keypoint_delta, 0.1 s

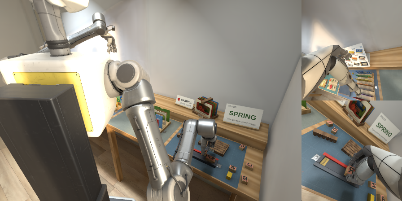R 280 640 623, -7 99 -10, 62 12 77, 26, tips 15 26 134, 26 68 136, 7 69 135, -11 47 60. L -294 178 1164, 0 100 0, -11 0 -99, 104, tips 9 10 133, 25 -112 135, 6 -113 135, -11 -113 131. Base. Camera 701, -2 45 89, 100 3 0

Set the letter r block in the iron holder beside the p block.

R501502500507502513489498490t502526492i498485495m499489496r500500500 L500500500 B500500500
